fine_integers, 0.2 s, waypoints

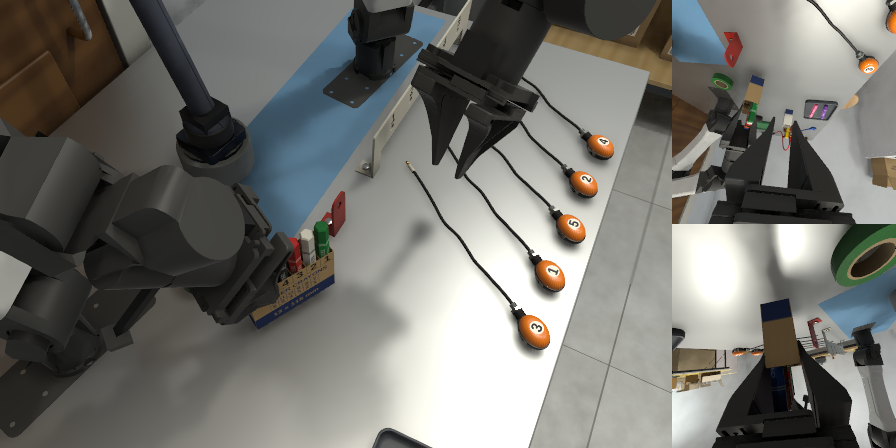R 217 -141 80, 21 67 -71, -94 33 3, 34. L 322 41 175, -7 -61 -79, 100 -7 -3, 24. Camera 451 -304 571, -36 45 -82, 80 60 -2
21712,-14100,8035,-14048,20036,6140,3387,32155,4128,17494,19171,17958,-6882,2351

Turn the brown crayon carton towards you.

20479,-13776,7964,-15665,19104,6955,3301,32138,4152,17473,19171,17971,-6884,2354
